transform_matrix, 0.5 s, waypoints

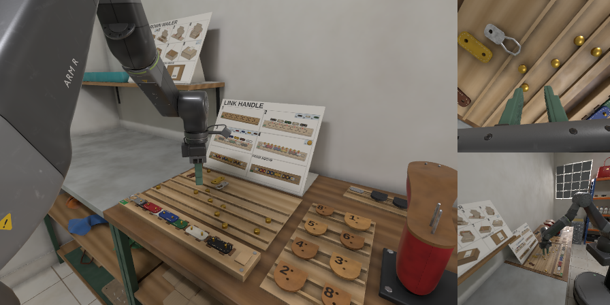R 637 -14 69, 0 1 -100, -95 -30 0, 30. Base. Camera 42 -203 381, 93 15 -35, 15 -99 -1
matrix: 0.301 -0.954 -0.003 0.637 -0.954 -0.301 0.008 -0.014 -0.008 0.000 -1.000 0.069; gripper: 0.030
base: 0.000 0.000 0.000

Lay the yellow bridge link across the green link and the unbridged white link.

matrix: 0.840 -0.542 0.001 0.738 -0.542 -0.840 0.000 -0.049 0.001 0.000 -1.000 0.048
